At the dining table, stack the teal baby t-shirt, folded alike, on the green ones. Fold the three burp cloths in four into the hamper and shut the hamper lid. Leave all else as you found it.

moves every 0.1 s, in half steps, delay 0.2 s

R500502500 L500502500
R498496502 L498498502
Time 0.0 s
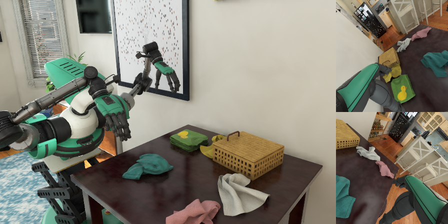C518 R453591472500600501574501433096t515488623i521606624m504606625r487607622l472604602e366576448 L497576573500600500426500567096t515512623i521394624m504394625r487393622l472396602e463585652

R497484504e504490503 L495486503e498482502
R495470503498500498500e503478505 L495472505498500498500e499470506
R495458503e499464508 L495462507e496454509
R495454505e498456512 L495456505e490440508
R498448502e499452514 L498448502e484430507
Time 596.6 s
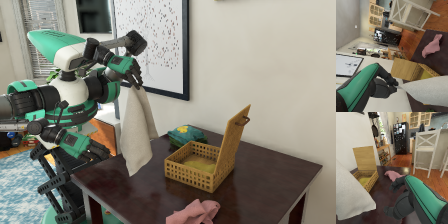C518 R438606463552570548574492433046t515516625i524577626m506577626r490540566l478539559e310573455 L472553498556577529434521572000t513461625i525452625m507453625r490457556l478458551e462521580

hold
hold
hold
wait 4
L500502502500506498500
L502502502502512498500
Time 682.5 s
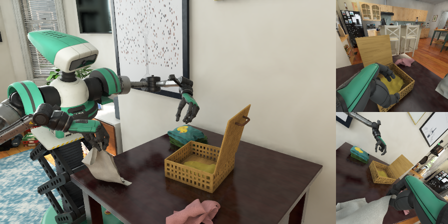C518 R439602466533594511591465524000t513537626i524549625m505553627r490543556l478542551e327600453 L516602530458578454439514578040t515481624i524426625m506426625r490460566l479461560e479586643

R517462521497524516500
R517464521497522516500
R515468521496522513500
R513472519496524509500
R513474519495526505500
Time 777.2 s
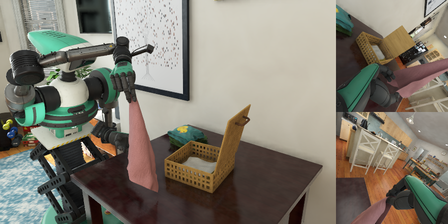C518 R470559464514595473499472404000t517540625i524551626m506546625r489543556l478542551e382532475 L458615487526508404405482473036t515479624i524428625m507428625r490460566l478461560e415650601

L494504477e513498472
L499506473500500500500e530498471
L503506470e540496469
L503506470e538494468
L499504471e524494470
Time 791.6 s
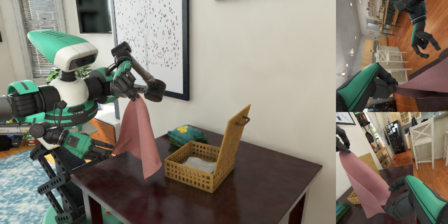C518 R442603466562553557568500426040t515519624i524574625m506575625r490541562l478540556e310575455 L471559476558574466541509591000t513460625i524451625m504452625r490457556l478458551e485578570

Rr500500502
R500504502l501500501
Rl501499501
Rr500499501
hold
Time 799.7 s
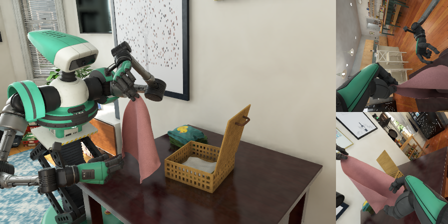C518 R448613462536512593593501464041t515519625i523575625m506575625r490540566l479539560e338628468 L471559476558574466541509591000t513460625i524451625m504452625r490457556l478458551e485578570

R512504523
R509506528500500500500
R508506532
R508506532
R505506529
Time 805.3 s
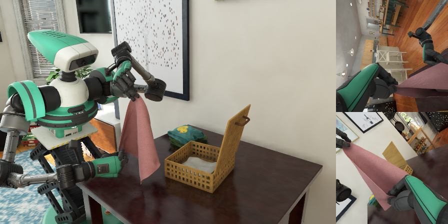C518 R454615475528510596596499472000t513540625i524548625m502547626r490542556l478542551e343631471 L471559476558574466541509591000t513460625i524451625m504452625r490457556l478458551e485578570

hold
hold
hold
hold
hold
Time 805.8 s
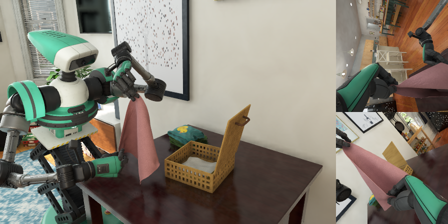C518 R454615475528510596596499472000t513540625i524548625m502547626r490543556l478542551e343631471 L471559476558574466541509591000t513460625i524451625m504452625r490457556l478458551e485578570

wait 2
R496496497498502502500 L502502502500496502500
R493490493493502505500 L503500505501492504500
R490484488489504506500 L505500507503488507500
R486478485484506507500 L506500509504486509500
R485476483482506509500 L506502511504484511500
R483474483482506509500e477462469 L508500512504482513500
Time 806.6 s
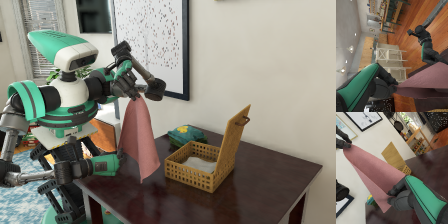C518 R453613474529515594596501471000t513540625i524548625m502547626r490543556l478542551e341629468 L471559477557576470536510593000t513460625i524451625m504452625r490457556l478458551e485577570

R485474483480508509500 L510500512504480513500
R485474483480508509500 L508500512504480513500
R484474485480506509500 L506500511506480513500
R484474485480506511500 L508500512506480513500
R486474485480508511500 L508502512504480511500
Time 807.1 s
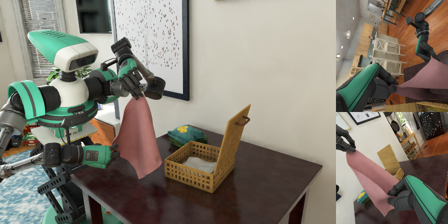C518 R449606469533534588593503464000t513540625i524548625m502547625r490543556l478542551e335620461 L473559481552584482518509598000t514460625i524451625m504452625r490457556l478458551e484575569

R488476488482508509500 L508502512504480511500
R488478490482508509500 L508500512504482513500
R490478488480506509500 L508500512504482513500
R492476490480506509500 L508502512506480513500e498476500
R491478492480508511500 L508502512506480513500e502466511
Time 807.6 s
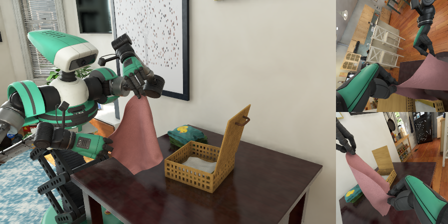C518 R445600465535553578590504457000t513540625i524548625m502547625r490543556l478542551e332611456 L475559484543590495499506600000t514460625i524451625m504452625r490457556l478458551e483572567

R493478495480508511500 L508500514504480513500e503464515
R493480495480506509500 L508500514504482513500e503468517
R494480497482506511500 L508502514500482512500e503472517
R496480497481508513500 L508504514496482511500e506480521
R496482497481508513500 L508506514494482511500e505490515
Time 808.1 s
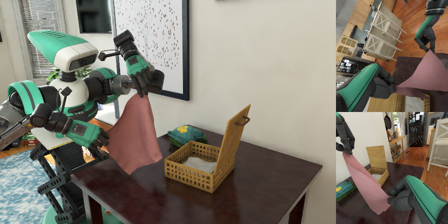C518 R443594462534568565587504451000t513540625i524548625m502547625r490543556l478542551e332604453 L477559487533594505482501598000t514460625i524451625m504452625r490457556l478458551e484566570

R496482497481508513500 L510512514494482511500e506504511
R498480498481506513500 L507514516494482511500e507506516
R498484500481506513500 L507518516494482511500e508498522
R496482499481508513500 L507518516494482511500e508494524
R496484499479508513500 L505520515494482511500e508502522
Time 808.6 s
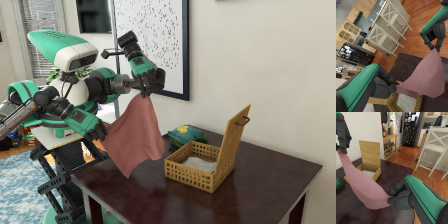C518 R442589460528583549583505444000t513540625i524548625m502547625r490543556l478542551e337597450 L479561491520598505463502593000t514460625i524451625m504452625r490457556l478458551e486565575

R498484500479506513500 L505524515494482513500e507508518
R500484500481506513500 L507528516494482513500
R500484498481508513500 L507528516494482511500
R500488500481508513500 L505530515494482511500
R498488502481508513500 L505530515494482511500t503480493
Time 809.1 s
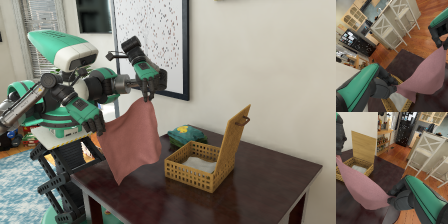C518 R441584459520593531578504438000t513540625i524548625m502547625r490543556l478542551e344590448 L481566495508600502447503585000t514460625i524451625m504452625r490457556l478458551e489568581

R500488502481506513500 L505532515494482511500
R500488502484506511500 L505530515496482511500
R502490502486506510500 L504526513496484509500
R500494502488504508500e516472501 L502522511497488508500
R500496502491504506500 L501518508497492506500
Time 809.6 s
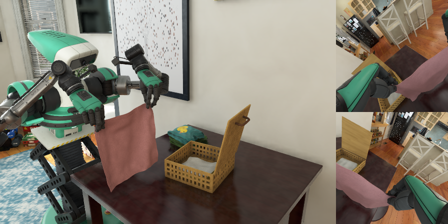C518 R441580459510599513574502432000t513540625i524548625m502547625r490543556l478542551e352584447 L482574499498600497433501575000t514459625i524451625m504452626r490457556l478458551e490574587

hold
R500500500 L500504502
R500500498498500500500 L500502500
R500502500
hold
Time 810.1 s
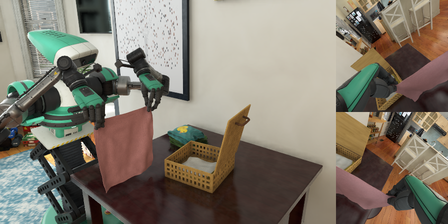C518 R441579459506600507571501430000t513540625i524548625m502547625r490543556l478542551e355580447 L482578501494600494429500570000t514459625i524451625m504452626r490457556l478458551e491576589

hold
hold
hold
hold
hold
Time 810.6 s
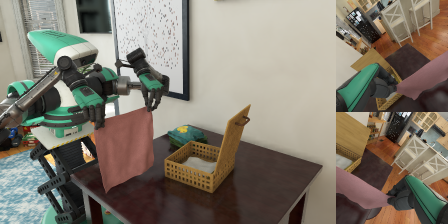C518 R441579459506600506571500430000t513540625i524548625m502547625r490543556l478542551e355580447 L482578501494600494429500570000t514459625i524451625m504452626r490457556l478458551e491576589

hold
hold
hold
hold
R500506500 L500506502
R498512500 L500512502
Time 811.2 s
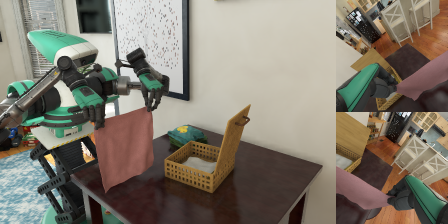C518 R441579459506600506571500430000t513540625i524548625m502547625r490543556l478542551e355580447 L482578501494600494429500570000t514459625i524451625m504452626r490457556l478458551e491576589

R498518502 L500518502
R497520504 L498522502500498502500
R495524503502500500500 L498524502
R495524503 L497524504498500500500
R495522503e488502498 L495524503
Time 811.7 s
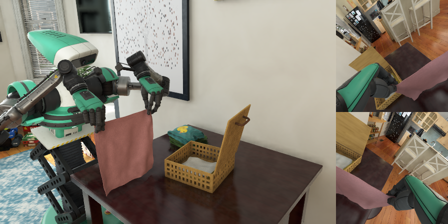C518 R441582459506600506571500430000t513540625i524548625m502547625r490543556l478542551e353581447 L482581501494600494428500570000t514459625i524451625m504452626r490457556l478458551e491578591

R495522505e486500498 L495522505
R493522507 L493522507
R492520509 L492520509
R493516507 L493516507
R495512505 L495510505
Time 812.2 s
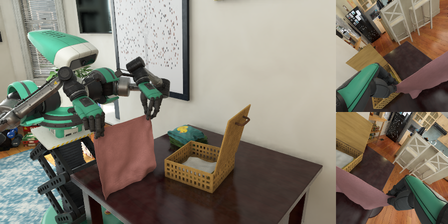C518 R439588460506600507571501430000t513540625i524548625m502547625r490543556l478542551e350583447 L480588502494600493428500570000t514459625i524451625m504452626r490457556l478458551e491582593

L497506504
hold
L500502500
hold
R498502500
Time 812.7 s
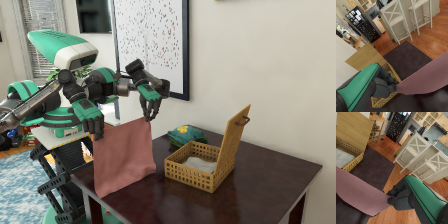C518 R438590461506600507571500430000t513540625i524548625m502547625r490543556l478542551e348585447 L480589503494600493428500570000t514459625i524451625m504452626r490457556l478458551e491583595

hold
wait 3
R495504505 L495504505502500502500
R490506508502498500500 L490506508
R488510512504498503500 L488510512504500503500
R485512516503500505500 L485512516504500503500
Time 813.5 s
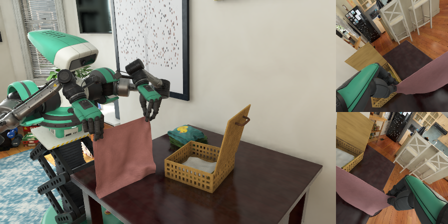C518 R438590461506600507571501430000t513540625i524548625m502547625r490543556l478542551e348585447 L479589503493600494428499570000t514459625i524451625m504452626r490457556l478458551e491583594

R481514517503500505500 L482514519503500505500
R480516519503500505500 L480516521505500505500
R480518519503500505500 L480518519507500505500e501496506
R480520519505500505500 L480518519507500505500
R481520517505500505500 L482518519505500505500
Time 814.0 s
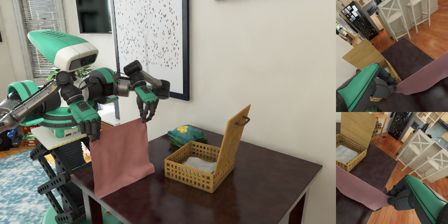C518 R434593465503599510572505431000t513540625i524548625m502547625r490543556l478542551e346586447 L475592507490599496428496570000t514459625i524451625m504452626r490457556l478458551e491584596

R481520517505500505500 L483520517505500505500
R483522517505500505500 L483522517505500505500
R483522517507500507500 L483522517505500507500
R483524515507500507500 L483524517507500507500
R485524516505500505500 L483524515507500505500
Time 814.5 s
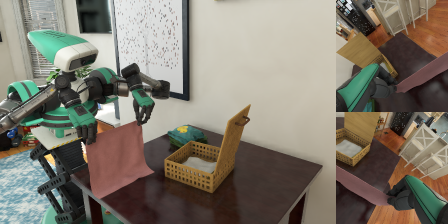C518 R429598470499599514571511431000t513540625i524548625m502547625r490543556l478542551e343588447 L470597512486599502429489569000t514459625i524451625m504452626r490457556l478458551e491585599

R485524514505500505500 L485522514505500505500
R486522512505500505500 L487522514505500505500
R490518510503500505500 L490518510
R493512507 L493514507504500503500
R495508503502500502500 L497508504502500502500
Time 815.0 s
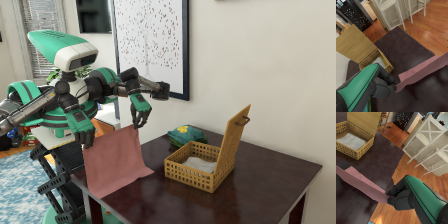C518 R424604475493598520571519432000t513540625i524548625m502547625r490543556l478542551e340590448 L465603517480598507430480568000t514459625i524451625m504452626r490457556l478458551e491588601

L500504502
hold
hold
hold
hold
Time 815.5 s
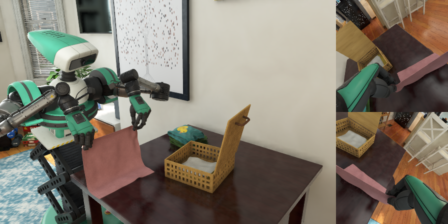C518 R423606476491597521570521432000t513540625i524548625m502547625r490543556l478542551e340590448 L464605518479597508430479568000t514459625i524451625m504452626r490457556l478458551e491589601

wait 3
R497506504 L497506504
R495512507502502500500 L495512505502502502500
R490518510504502503500 L492516509504502503500
R487520514503502505500 L490520510504502503500
R485522516503502505500 L490522510503504505500
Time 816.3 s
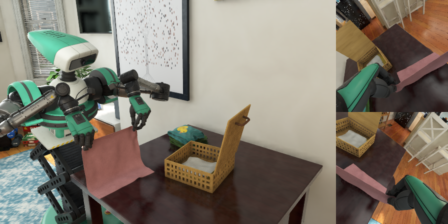C518 R422607477491597521570521432000t513540625i524548625m502547625r490543556l478542551e339590448 L464606519478597509430478568000t514459625i524451625m504452626r490457556l478458551e491589602

R483524517505504505500 L490524512505504505500
R483526517505504505500 L488526512505504505500
R485526518505504505500 L488526512503504505500
R485526518505504505500 L489526514503504505500
R485524518505502505500 L489524514506504503500
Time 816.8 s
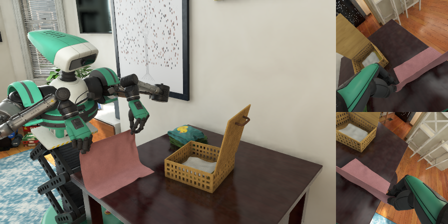C518 R418612481488596525567527431000t513540625i524548625m502547625r490543556l478542551e337592449 L461611522475596514433473569000t514459625i524451625m504452626r490457556l478458551e490591604

R485522516503502505500 L488524512506502503500
R487522514504502503500 L490522510503502505500
R490518510504502503500 L493516507503502505500
R492514509 L495512505
R495508505502502502500 L497508504
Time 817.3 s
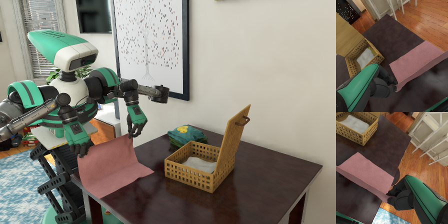C518 R414618486485594530564532430000t513540625i524548625m502547625r490543556l478542551e335594449 L458617525472594518437467570000t514459625i524451625m504452626r490457556l478458551e490594607

L500504502
R500502500500500500500
hold
hold
hold
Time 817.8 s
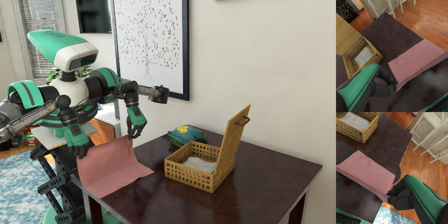C518 R413620487484594531563534430000t513540625i524548625m502547625r490543556l478542551e334595449 L457619526471594519437466570000t514459625i524451625m504452626r490457556l478458551e489594608

R503504496 L503504496
R508506491 L508506491502502500500
R513510486502500500500 L513510486
R515512482504500503500 L515512482502500502500e502494488
R516514480e507496497 L518514481504500503500
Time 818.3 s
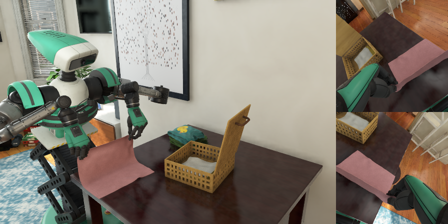C518 R414620486484594531563534430000t513540625i524548625m502547625r490543556l478542551e335595450 L458619525471593520438465570000t514459625i524451625m504452626r490457556l478458551e490595607

R518514479502500500500 L518516481504500503500
R518516479 L516518480
R518518481 L516518480
R516520480 L518520481
R516520480498500500500 L518520481498500498500
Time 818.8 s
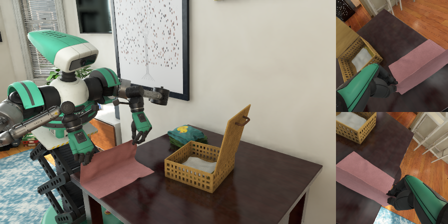C518 R418624481482593533562537431000t513540625i524548625m502547625r490543556l478542551e336596449 L462623520469592522439462569000t514459625i524451625m504452626r490457556l478458551e490595604

R515522482 L515522482
R515522482498500498500 L515524484498500498500
R515522482 L513524484
R515524484498500498500 L513524482496500499500
R513526484 L513524484496500499500
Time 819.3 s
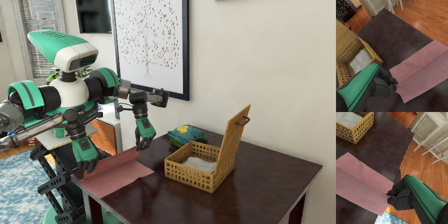C518 R423629475483593532562536431000t513540625i524548625m502547625r490543556l478542551e337598450 L467629515470593522438464570000t514459625i524451625m504452626r490457556l478458551e489597601

R513524484496500497500 L515524484
R513524484 L513524486498500498500
R513524486496502497500 L513526486497500495500
R513526486496502497500 L513526486
R513526486496500497500 L513526486496500497500
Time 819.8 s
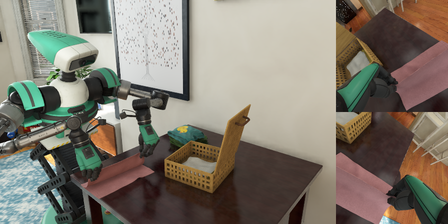C518 R427636470484594530563533430000t513540625i524548625m502547625r490543556l478542551e338600450 L471635510471594520438466571000t514459625i524451625m504452626r490457556l478458551e488600600

R512524488 L510524488494500497500
R510522490496500497500 L508524489
R505520493 L507520493498500498500
R503516494498500498500 L505514495498500498500
R503508496
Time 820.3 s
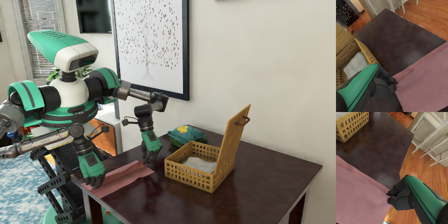C518 R430641467486595528563530429000t513540625i524548625m502547625r490543556l478542551e339602451 L474641507473595517437469572000t514459625i524451625m504452626r490457556l478458551e488602599

L500504500
hold
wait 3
R500504500498500498500 L502504498498500500500
R500506500 L503506496496498497500
R500508500496500497500 L505508497497498495500
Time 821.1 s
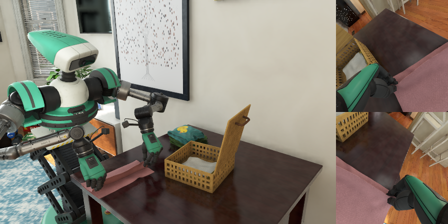C518 R431643466487595528564529429000t513540625i524548625m502547625r490543556l478542551e338602451 L475642506474595517437470572000t514459625i524451625m504452626r490457556l478458551e487603599

R500510500495500495500 L505510495495500495500
R500512500493500495500 L505512493493500495500
R500512500493500495500 L505512495493500495500
R500510500 L503510494
R500506500498500498500 L503508496496500497500
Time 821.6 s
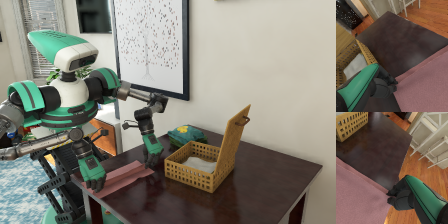C518 R431645466491597524565524428000t513540625i524548625m502547625r490543556l478542551e337603452 L476644504478597512435476572000t514459625i524451625m504452626r490457556l478458551e487604600

R500504500498500498500
hold
hold
hold
hold
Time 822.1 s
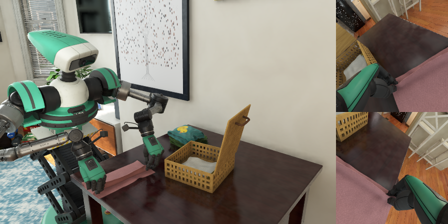C518 R431646466493597521565521427000t513540625i524548625m502547625r490543556l478542551e336603452 L477646504480597509435479573000t514459625i524451625m504452626r490457556l478458551e487604601

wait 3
R500500498t503519493
Rt503513495i498496498m503496497r500499501l500499501 L500500498t503487495i498505498m502504497r500501501l500501501
R502500498t502499499i500508501m503508500r500499502l501499504 Lt502502498i500492501m502492499r500502504l501502503
R502500498t501486500i500518501m503520500r500498505l500499505 L502500500t501514499i501483501m502480500r500501506l500501505
R502500498t501484500i500520500m502521500r500498508l501498507 L502500500t501516500i500482501m500481500r500502508l501502507
R502500498t500486500i499516498 Lt500514501i499485499m500486500
R502500498t500494500i500507499r500500504 L500500498t500506500i499493498m500495500
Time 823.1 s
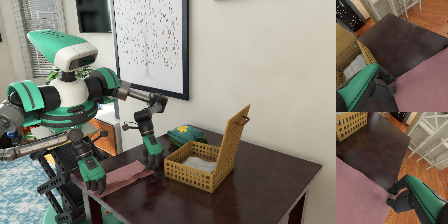C518 R432646465493597521565521427011t515533624i524559627m506560625r490541560l478540555e336603452 L478645503480597509435479573012t515466624i524441627m506439625r490459561l478460555e487604601

R502500498i500502500m500501500r500500502 Lr500500502l500500501
R502500498 L500500498l500500501
R502500498
R502500498 L502500500
R502502498 L502500500
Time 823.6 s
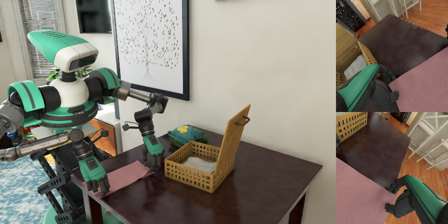C518 R433645465493597521565521427031t515524625i524569625m506570625r490540566l479539559e337603452 L478645503480597509435479573030t515476624i524431625m506430625r490460566l479461559e487604600

R500502498
hold
hold
hold
R502496500 L500496500
R502490498 L500490498e505486495
